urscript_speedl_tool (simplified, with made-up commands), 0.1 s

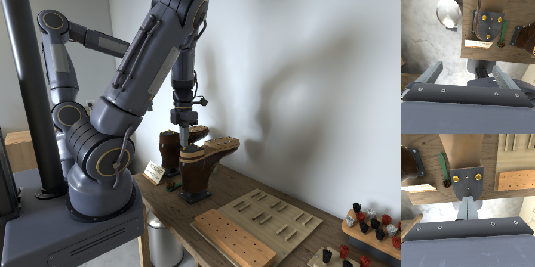R -61 240 742, 0 100 0, 62 0 -78, 0. L -261 142 971, 0 100 -1, 63 -1 -78, 110. Base. Camera 473, 0 27 96, 100 0 0

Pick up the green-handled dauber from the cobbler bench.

right: speedl(in_tool([0.014, 0.031, -0.147, 0.50, -0.01, -0.01]), a=5)
right: rq_move(171)
left: speedl(in_tool([0.032, 0.144, 0.105, -0.07, 0.05, -0.08]), a=5)
left: rq_move(93)
set_base([0.000, 0.000, 0.00])
